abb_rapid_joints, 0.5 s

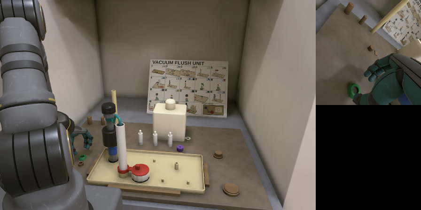R joints -31 33 1 123 -87 31 137, 441 137 58, 0 0 -100, 90 -43 0, 36, tips 13 15 104, 18 64 105, 3 64 105. Torso joints 574. Base. Camera -222 -237 541, 91 12 -40, 13 -99 0
MoveAbsJ [-31.0,32.9,0.6,122.9,-86.9,30.8,137.2], vmax, fine, tool0;
g_MoveTo 36.4;
Set_thumb [12.8,15.0,103.9];
Set_index [17.5,64.1,104.9];
Set_middle [3.3,63.9,105.0];
Set_torso [573.6];
Set_base [0.0,0.0,0.0];

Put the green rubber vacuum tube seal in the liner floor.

MoveAbsJ [-32.2,38.5,-0.5,121.6,-93.6,30.3,145.5], vmax, fine, tool0;
g_MoveTo 11.4;
Set_thumb [12.8,27.4,104.0];
Set_index [17.5,50.6,104.9];
Set_middle [3.3,50.2,105.1];
